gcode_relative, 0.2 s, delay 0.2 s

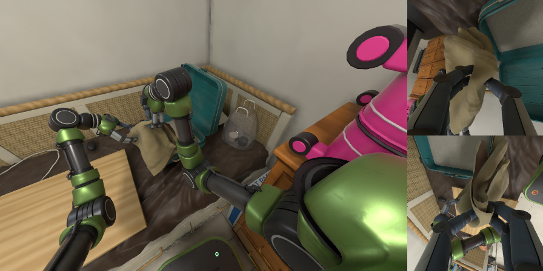R 581 -15 391, 25 31 -92, -90 -29 -34, 2, tips 0 -2 142, 12 20 144, -12 14 148. L 647 78 280, -31 -67 -68, 90 -43 1, 4, tips 0 12 146, 12 -7 147, -12 -10 147. Base. Head -24 44. Camera 110 -33 725, 65 -29 -70, -41 -91 0

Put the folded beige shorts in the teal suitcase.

T1 G91 G1 X1.4 Y-16.4 Z-0.3 A0.3 B-0.3 C-2.7 S0.0
T2 G91 G1 X-3.5 Y-5.0 Z8.8 A1.1 B-1.5 C3.7 S0.0
